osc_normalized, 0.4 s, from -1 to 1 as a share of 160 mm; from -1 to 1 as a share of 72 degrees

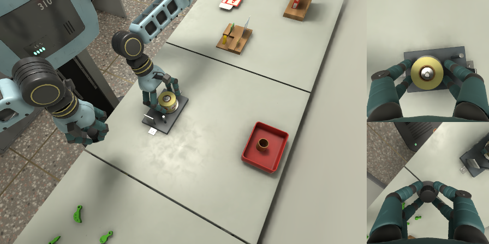R 376 -96 141, 0 0 -100, 47 88 0, 18, tips 20 -16 131, 19 18 132, -19 15 131, -19 -16 131. L 394 138 41, 40 8 -91, 16 -99 -2, 61, tips 18 38 130, 19 -38 131, -19 -38 131, -19 38 131. Base. Camera 740 -75 658, -36 28 -89, 72 69 -8

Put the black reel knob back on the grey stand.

[0.000, 0.000, 0.000, 0.000, 0.000, 0.000, 0.95, 0.000, 0.000, 0.000, 0.000, 0.000, 0.000, 0.000, 0.000, 0.000, 0.000, 0.000, 0.000, 0.001, 0.006, 0.305, 0.000, 0.009, 0.000, -0.09, 0.000, 0.000, 0.000, 0.000, 0.000, 0.000, 0.000, 0.000, 0.000, 0.000, 0.000, 0.000, 0.000, 0.000, 0.000]
